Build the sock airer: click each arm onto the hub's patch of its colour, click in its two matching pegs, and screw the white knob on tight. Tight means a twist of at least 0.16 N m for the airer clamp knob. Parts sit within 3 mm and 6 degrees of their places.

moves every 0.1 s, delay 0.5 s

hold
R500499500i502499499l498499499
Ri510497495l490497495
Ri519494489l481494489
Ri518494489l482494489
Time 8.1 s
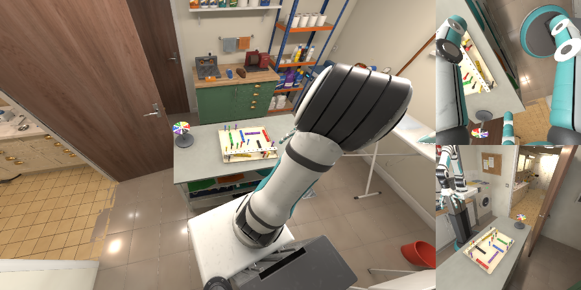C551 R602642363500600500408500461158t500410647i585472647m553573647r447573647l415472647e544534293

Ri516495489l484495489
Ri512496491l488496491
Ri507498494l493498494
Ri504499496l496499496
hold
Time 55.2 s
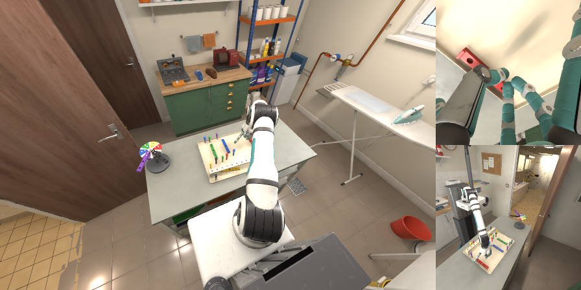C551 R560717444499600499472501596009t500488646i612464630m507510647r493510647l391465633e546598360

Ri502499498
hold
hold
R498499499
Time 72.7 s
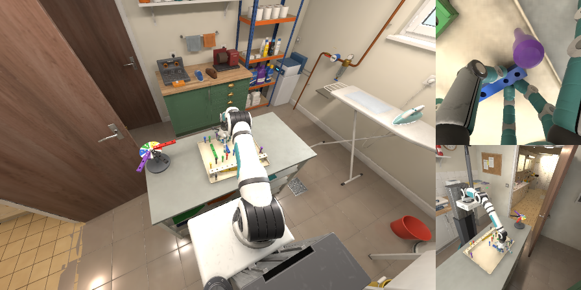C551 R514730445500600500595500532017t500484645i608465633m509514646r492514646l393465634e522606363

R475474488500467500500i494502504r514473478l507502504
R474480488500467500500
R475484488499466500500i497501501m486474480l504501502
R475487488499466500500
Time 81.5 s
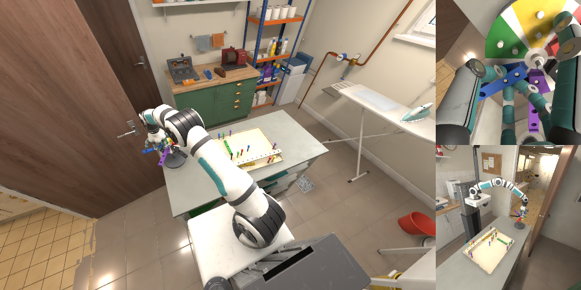C551 R408689399497600501539502408016t500483645i589471645m509513644r491513645l412471645e475582334

R501497499m501500500r499500500
R502496499t500500499m501500500r499500500
R503488498t500498499m502502499r498502499
R508479497500503501500t500494500i508498496m505506500r494506500l492497496
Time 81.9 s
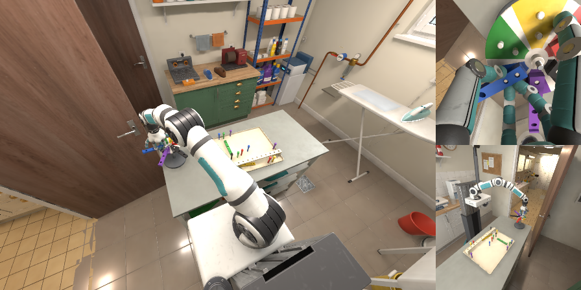C551 R408688399497600501539502408016t500483645i589471645m508513644r492513645l412471645e475582333

R525475492500509503500t500493501i513496492m505506501l487496493
R543477487499516506500t500497502i513496492m504503502r496503502l487496492
R555483483498521507500i513496491r499501501l487496491
R561491482497524507500i510497493m501500501r500500501l489496491
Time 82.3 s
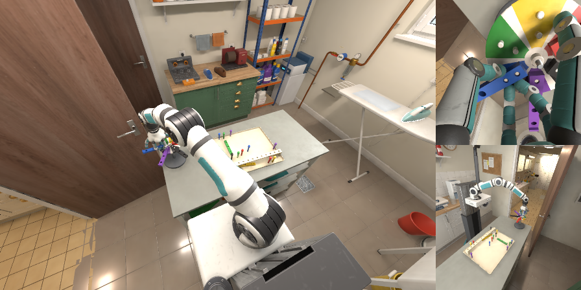C551 R409688398498600501539501408021t500480645i589471645m509515645r491515646l412471645e476581333

R563497481496524508500i508497494l490497492
R563499481496524508500i506498495l494498495
R563499480495524507500
R563499480494524507500i503499498l498499498
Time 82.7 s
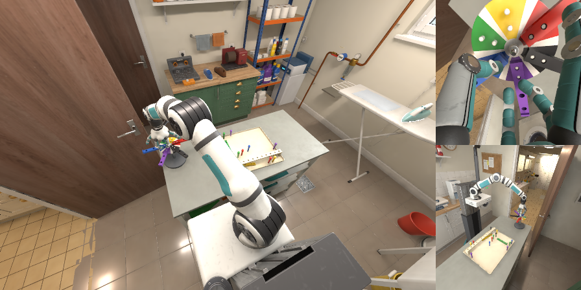C551 R418679395493600501526503404034t500474646i599468639m514520646r486520646l401468640e484567329

R564500481493524507500
R564501481493523508500
R563502481492523508500l499500500
R563504481491523507500i501500499
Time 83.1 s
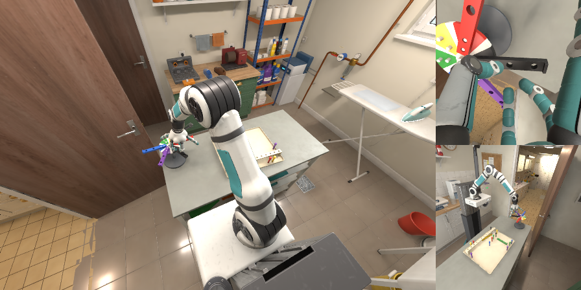C551 R444677388481598501490499401034t500475646i610464632m515520647r486520647l389464631e501550322

R562508481491522507500
R562510481490522507500
R561513481490522507500i502499498
R560517481489521507500
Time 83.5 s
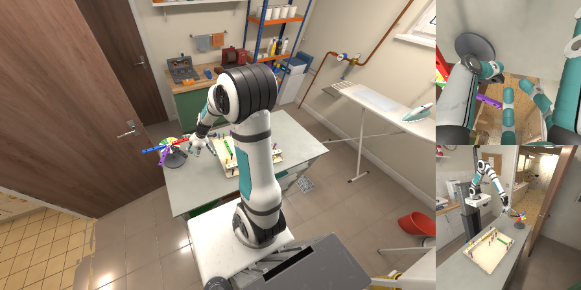C551 R471677379469595501456487411034t500475646i612464630m515520647r486520647l388463629e516542315

R559522482489520507500
R557526483489519507500i501500499
R554531483489518506500
R551536484489517505500
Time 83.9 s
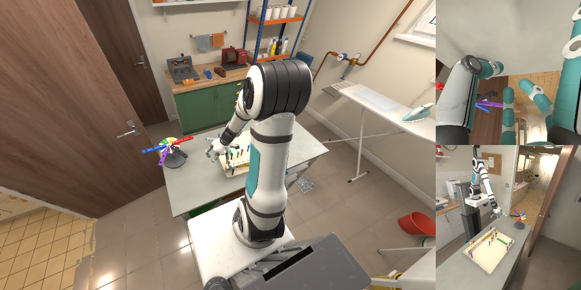C551 R497680371458591501431469435034t500475646i611464631m515520647r486520647l387463629e529539313

R548541485488515505500
R547542486489514505500i502499498
R542541487490513505500
R536538488491511504500
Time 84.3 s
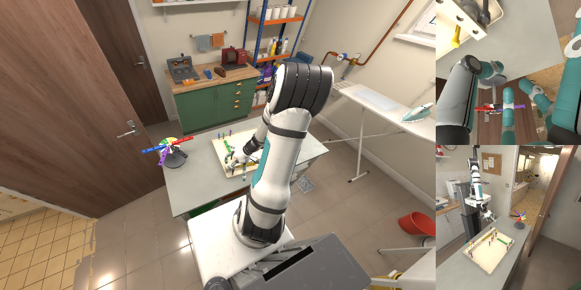C551 R522689364448585501420452465034t500475646i613463629m515520647r486520647l387463629e543544320

R524530492494508502500i501500499
R513521495497504500500
R504511497
hold
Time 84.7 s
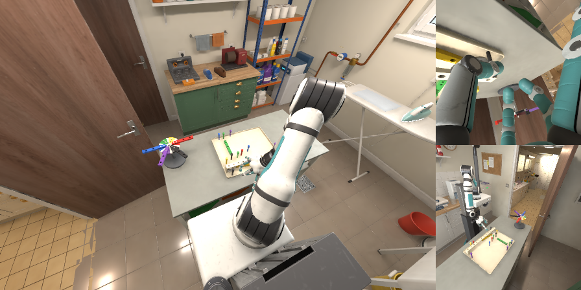C551 R543706357440580501420441494034t500475646i611464631m515520647r486520647l387463629e565558330

R499499500500500500500
Ri502499498
hold
hold
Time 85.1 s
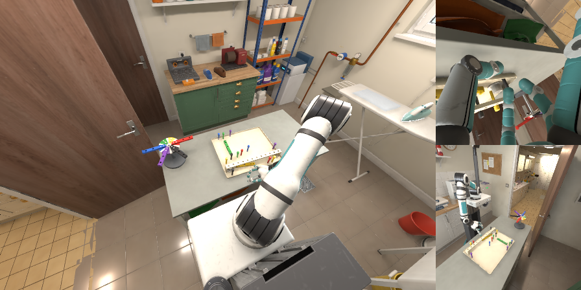C551 R554719353437577501423437509034t500475646i612464630m515520647r486520647l387463629e578572334

hold
R499500499
R498500499
hold
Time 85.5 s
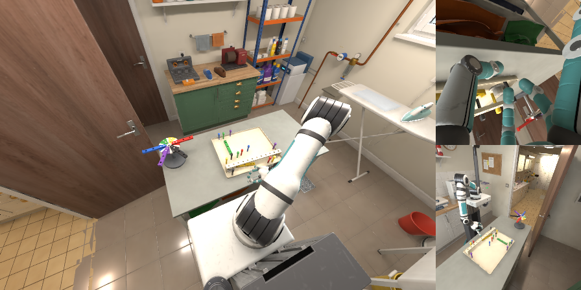C551 R555720353437577501423437510034t500475646i611464631m515520647r486520647l387463629e579573334

R499499499
hold
hold
R497507505
R494514511
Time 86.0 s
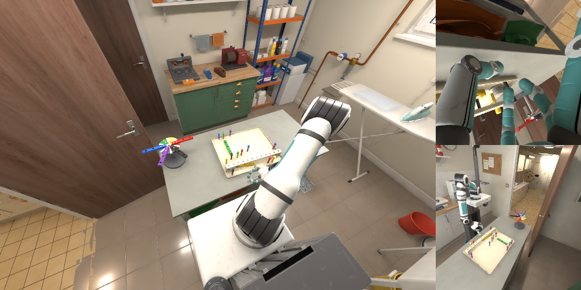C551 R555720353437577501423437510034t500475646i613463629m515520647r486520647l387463629e579573334

R494514512
R496509509
R497504508
R496501509
R495499511
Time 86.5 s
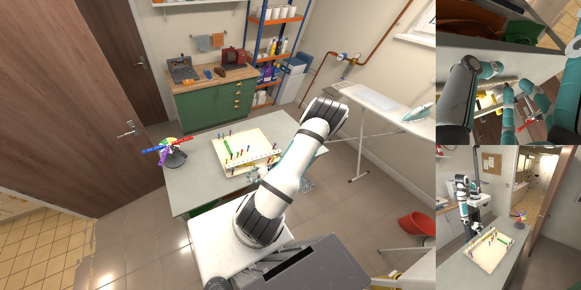C551 R554722355437577501423437510034t500475646i613463629m515520647r486520647l387463629e579574335

R495499511
R496499510
R497498508
R501491498
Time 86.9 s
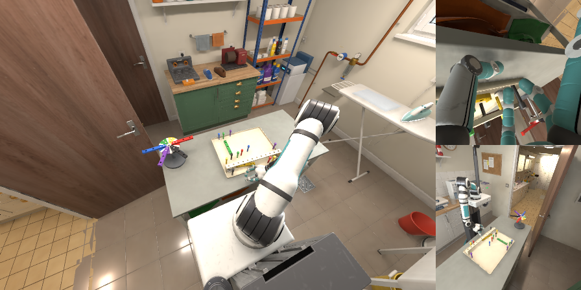C551 R552726359437577501423437510034t500475646i613463629m515520647r486520647l387463629e578578339

R505483488
R507480483
R506482484
R503489490
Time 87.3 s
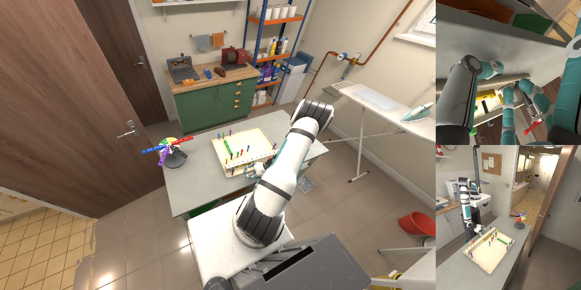C551 R550726364437577501423437510034t500475646i613463629m515520647r486520647l387463629e575579341

R500496496
R499499499499500500500
hold
hold
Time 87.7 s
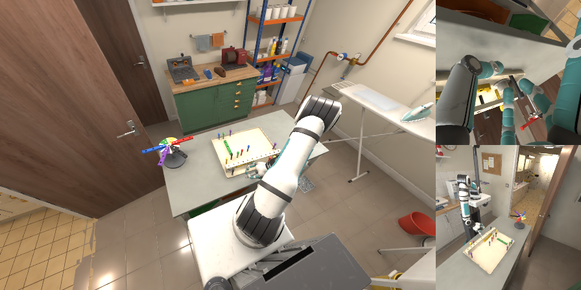C551 R552719360437578501423437510034t500475646i613463629m515520647r486520647l387463629e575574338

R499489499
R500475499
R500459499
R499446499
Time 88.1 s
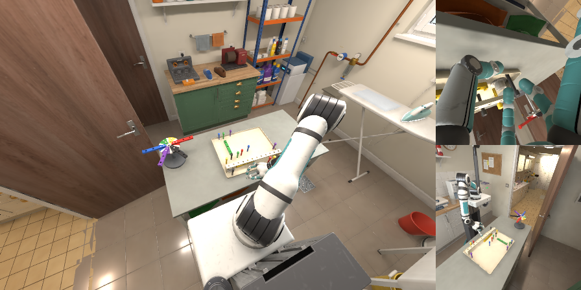C551 R553718359437578501423437510034t500475646i613463629m515520647r486520647l387463629e575571335

R499438501499502499500
R499434504497505498500
R499434510494509497500
R500436515491514496500
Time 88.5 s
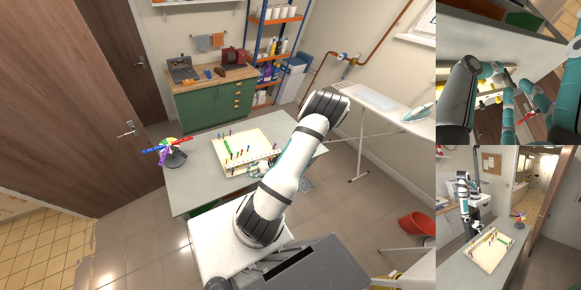C551 R553710358437578501423437510034t500475646i613463629m515520647r486520647l387463629e574567333

R501444523489521494500
R501454528487526493500
R500467531486529493500
R501479532487531493500
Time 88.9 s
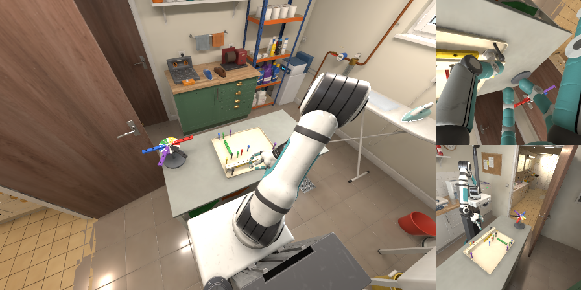C551 R553683360439580502422440516034t500475646i613463629m515520647r486520647l387463629e562549319

R501487531489531493500
R501490530490531493500
R501491530492532494500
R501491530493533495500
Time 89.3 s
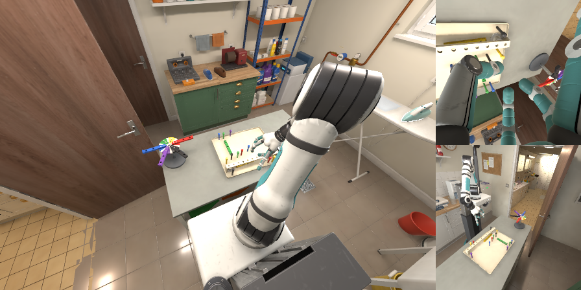C551 R554661371449586506428454551034t500475646i613463629m515520647r486520647l387463629e549538305

R501492530494533495500
R501492530495533495500
R501492530496534496500
R501493530498534497500
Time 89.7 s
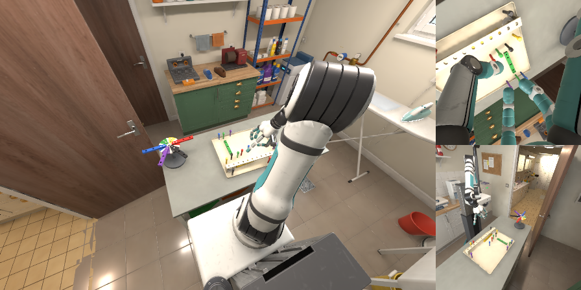C551 R555656385463592512457472586034t500475646i613463629m515520647r486520647l387463629e544537303

R501494530499534497500
R501495529500534498500
R501496529502534498500
R501498529503534498500
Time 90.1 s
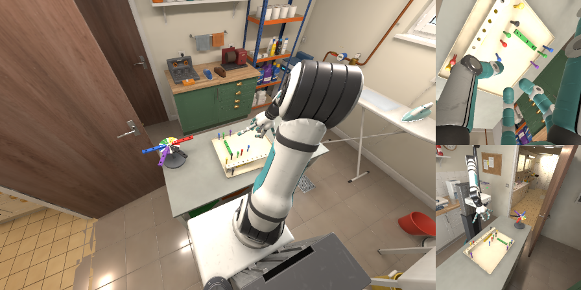C551 R556653398478596518502482598034t500475646i613463629m515520647r486520647l387463629e542537306

R501506530505534499500
R501519529506533500500
R501538523505527500500
R501555517504520500500
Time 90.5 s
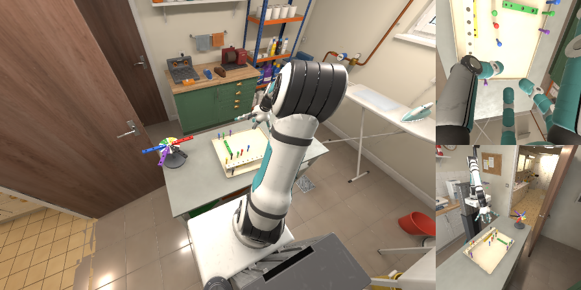C551 R556650412493597524549483585034t500475646i613463629m515520647r486520647l387463629e540539310

R501565510504513500500
R501567505503508500500
R500567500
R500566499
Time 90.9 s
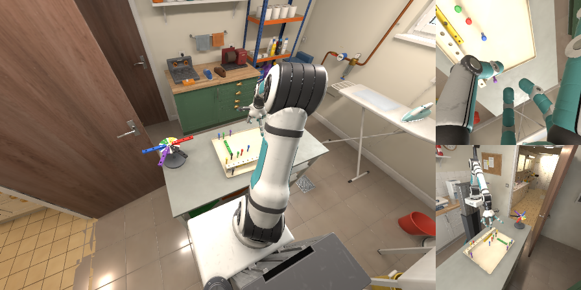C551 R557656426508595530583477550034t500475646i613463629m515520647r486520647l387463629e539543319

R501563498
R501557497
R500542497
R500527498
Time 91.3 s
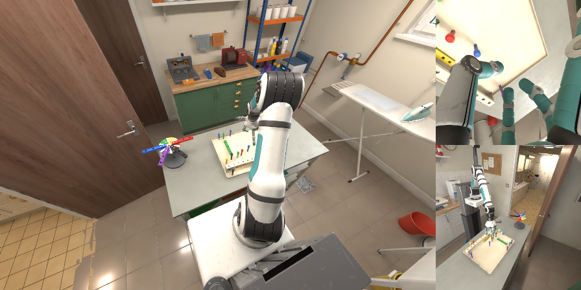C551 R558684430513594532591476534034t500475646i613463629m515520647r486520647l387463629e539554334

R500512498
hold
R500499499
hold
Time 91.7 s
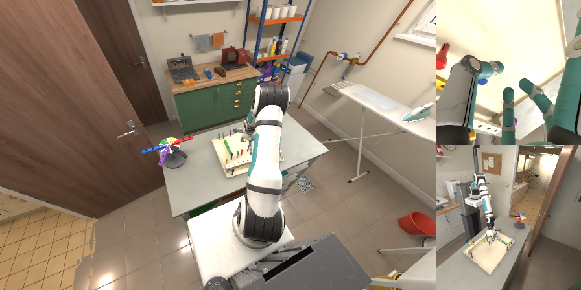C551 R558711430513594532591476534034t500475646i613463629m515520647r486520647l387463629e541569347

R500500499
R501505497
R502511495
R503513493
R503512493
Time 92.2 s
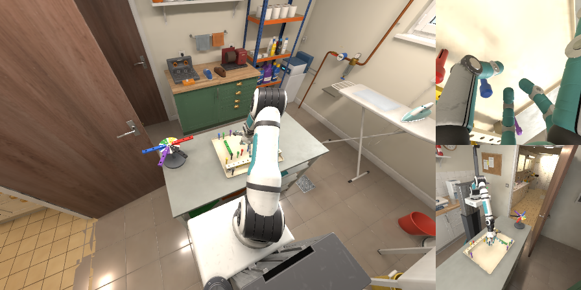C551 R558716430513594532591476534034t500475646i613463629m515520647r486520647l387463629e542574351

R502510494
R502507496
R505503501
R510500507
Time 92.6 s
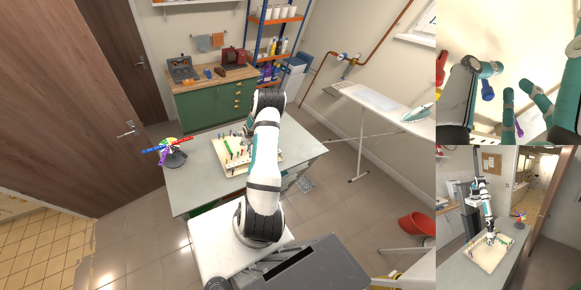C551 R558718429513594532591476534034t500475646i613463629m515520647r486520647l387463629e542575352

R515500512
R518499514
R519499515501500500500
R520499516
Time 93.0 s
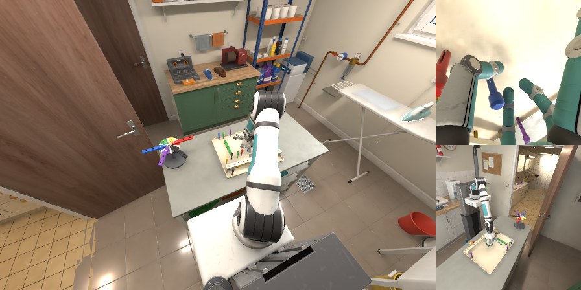C551 R559723427513594532591476534034t500475646i613463629m515520647r486520647l387463629e543578353

R520499516
R518500515
R516499518l502501501
R514499519
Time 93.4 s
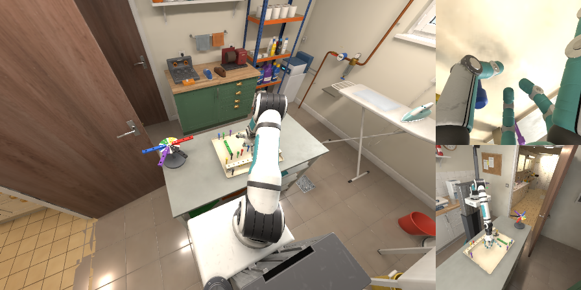C551 R565723432513594532591476534034t500475646i613463629m515520647r486520647l386463628e546581354

R512499521
R512499521l502501502
R512499521l502501502
R512499521l503501503
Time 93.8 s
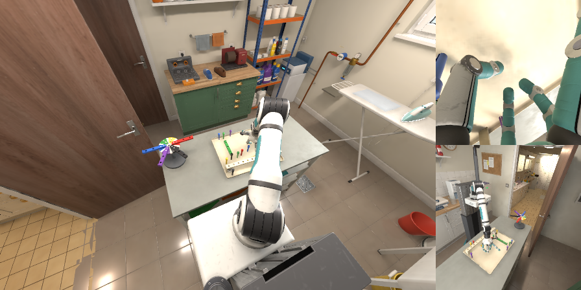C551 R573723439513594532591476534034t500475646i613463629m515520647r486520647l386463628e550586356

R511499521l502501502
R511499520
R511499520l502501502
R510499520
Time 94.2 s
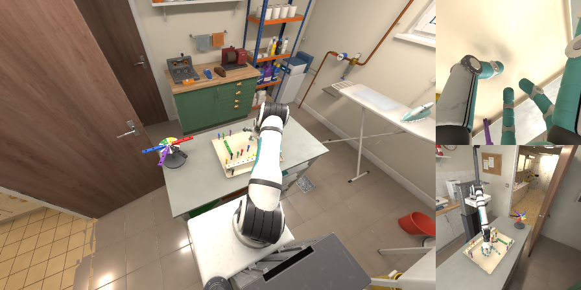C551 R579723448513594532591476534034t500475646i613463629m515520647r486520647l387463628e552593358

R508500516
R506500511
R504499505
R501499501
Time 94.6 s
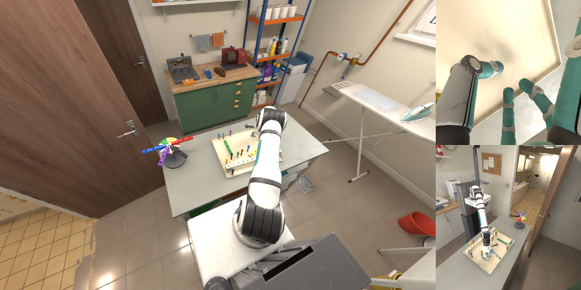C551 R584723458513594532591476534034t500475646i613463629m515520647r486520647l387464629e554602360

hold
Rl502500503
hold
R499497500
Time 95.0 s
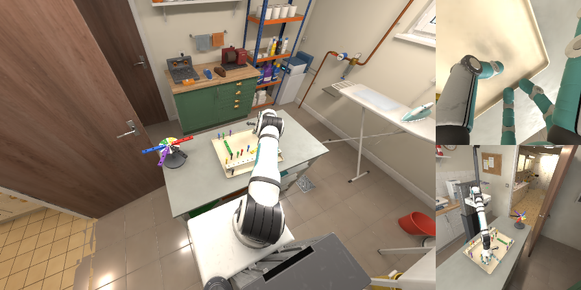C551 R588723465513594531591476534034t500475646i613463629m515520647r486520647l387464629e555612361

R499493501l501500501
R498487504
R497482505
R497480502500497499500l499500499
R499480496498493498500
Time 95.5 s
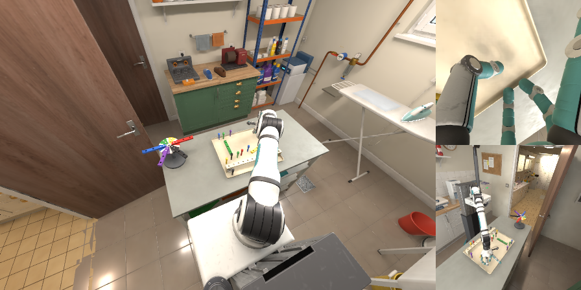C551 R588723465513594532591476534034t500475646i613463629m515520647r486520647l387464629e555613361

R500485489495485496500
R501491484493476495500
R502496480491471494500
R502497479490468494500
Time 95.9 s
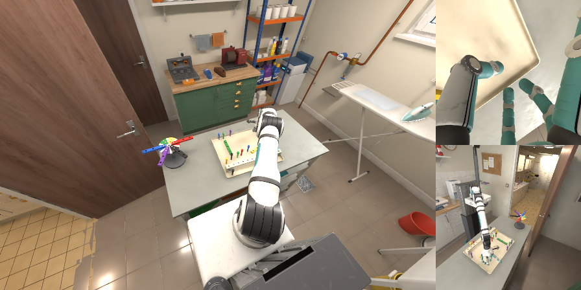C551 R587719467513594532591476534034t500475646i613463629m515520647r486520647l388464630e555611361

R501498478490467494500
R501498479491467495500
R501499478491467496500
R502498479492467497500
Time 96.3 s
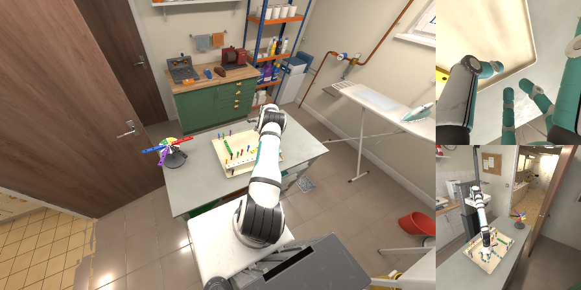C551 R587713464511595529579474555034t500475646i613463629m515520647r486520647l388464629e555604360

R502498479492466498500
R501498478492466498500
R501499478492466499500
R501503479493467500500
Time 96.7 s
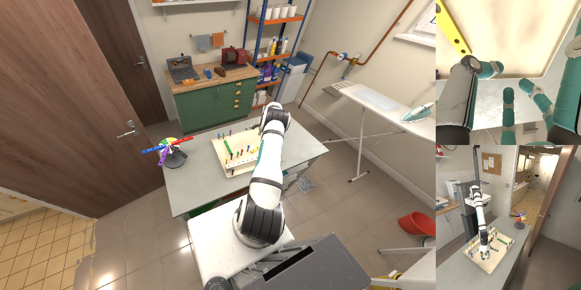C551 R588713455508598520541479589034t500475646i613463629m515520647r486520647l387464629e557599358

R501510480494468500500
R501515482494472501500
R501519487496481501500
R500519493498490500500
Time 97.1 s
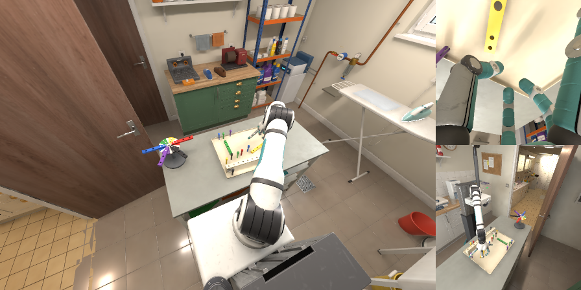C551 R589713445504599511491490599034t500475646i613463629m515520647r486520647l387464629e558596357

R499511497
R499502499500499500500
hold
R500499498
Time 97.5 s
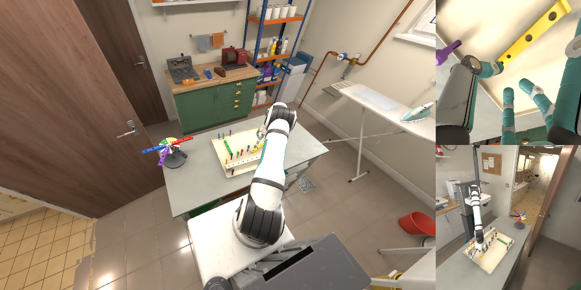C551 R589717437500600502447499585034t500475646i613463629m515520647r486520647l387464629e560597356

hold
hold
R499507500500499500500
R498516500t500501500m499499500r501498500
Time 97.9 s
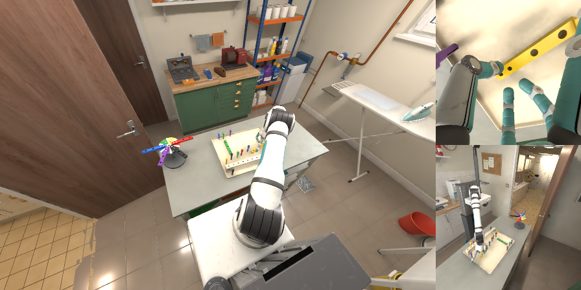C551 R589722435500600500439500579034t500475646i613463629m515520647r486520647l387464629e561600357

R498518500500499500500t500505500m497496500r503496500
R499513500t500508500m495493500r505493500
R500507499t500510500m494492500r503496500
Rt500505500m497496500r503495500
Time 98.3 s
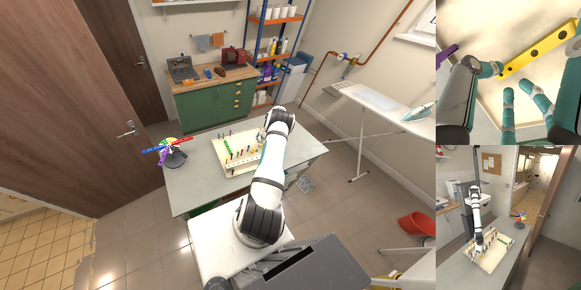C551 R589723435500600500439500579034t500475646i613463629m515520647r486520647l387464629e561601357

Rt500506497i499500501m497495497r503495497
Rt500518487i497501503m490485488r510484489l505501504
Rt500528478i494502506m485478481r516477481l506502505
R499498498t500528479i493503507l506502505
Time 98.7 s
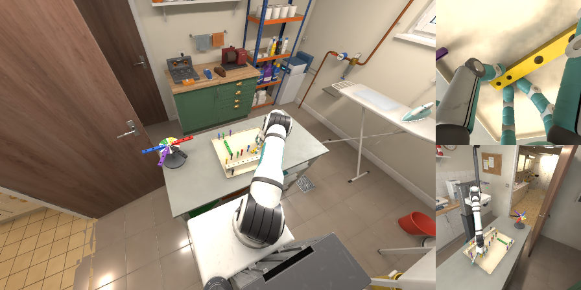C551 R589730436500600499438500578023t500481647i613463629m512516647r489516647l387464629e561607358

R499489498t500531476i493503506m485476481r515476480l506502505
R499476499i493502505m485475480r515475480l506502505
R498460499501501500500t500531476i495502504l506502504
R495448498500502500500i497501502m486475480l506502504
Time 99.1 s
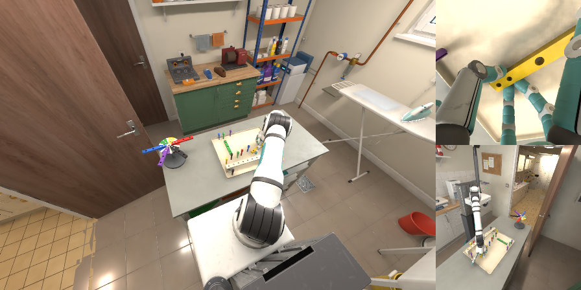C551 R589730436500600499438500578018t500483646i612463630m509514646r491514646l389464631e561607358

R490440498500504500500l506502504
R483439497500506500500r514474480l507502504
R474441496500510500500i499500501l507502504
R464447494499514500500i497501501l507502504
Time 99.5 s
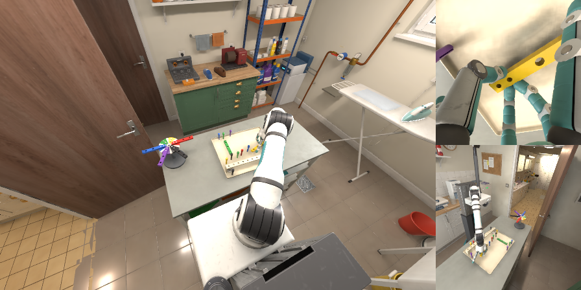C551 R589724436500600500438500578017t500484645i601467639m508514645r492514645l397466637e561603358

R454457493499518500500i498501501l506502503
R445469492500522500500
R440480492500524501500i496501502m487474480r513474480
R438486491499525501500
